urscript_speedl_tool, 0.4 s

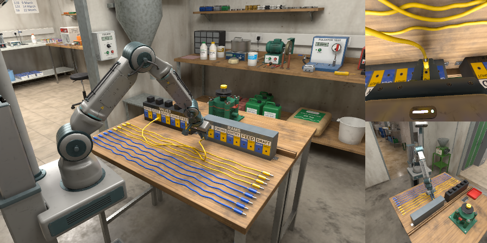R 89 611 1158, 30 87 39, -78 -1 63, 13. Base. Camera 664, -1 41 91, 100 4 0

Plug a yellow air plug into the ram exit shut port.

speedl(in_tool([-0.028, -0.008, 0.011, 0.01, 0.00, 0.02]), a=5)
rq_move(255)
set_base([0.000, 0.000, 0.000])
